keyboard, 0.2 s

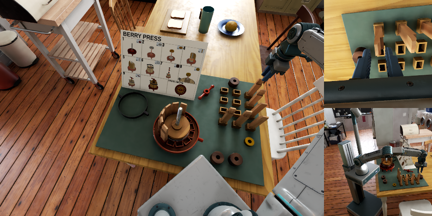R 491 578 496, -2 100 1, -23 0 -97, 24. Base. Head 52 61. Camera 763, 0 87 49, 100 0 0

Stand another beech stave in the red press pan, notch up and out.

> a1 f17 w1 q1 l1
